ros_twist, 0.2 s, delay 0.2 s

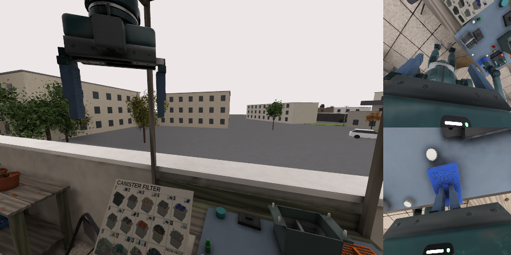R 169 -463 71, 0 0 -100, -55 -84 0, 11. L 352 20 607, 0 0 -100, 0 -100 0, 110. Base. Camera 118 -27 608, 95 -29 -14, -29 -96 0

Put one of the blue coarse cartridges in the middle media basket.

right_twist: {linear: {x: 0.152, y: -0.117, z: 0.167}, angular: {x: 0.00, y: 0.00, z: -0.02}}
right_gripper: {position: 0.008}
left_twist: {linear: {x: 0.000, y: 0.000, z: 0.000}, angular: {x: 0.00, y: 0.00, z: 0.00}}
left_gripper: {position: 0.110}
cmd_vel: {linear: {x: 0.000, y: 0.000}, angular: {z: 0.00}}
